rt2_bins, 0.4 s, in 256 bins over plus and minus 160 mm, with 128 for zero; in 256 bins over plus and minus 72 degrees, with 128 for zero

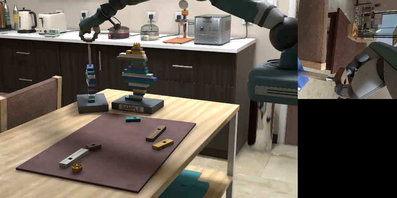R 885 -49 312, 42 -51 -75, 78 63 1, 12, tips 15 27 124, 16 65 125, 7 45 63. Base. Camera -113 1377 526, 43 -86 -27, -90 -44 -1

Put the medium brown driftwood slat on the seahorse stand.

0 128 128 108 128 127 128 255 128 128 128 128 128 128 128 128 128 128 128 128
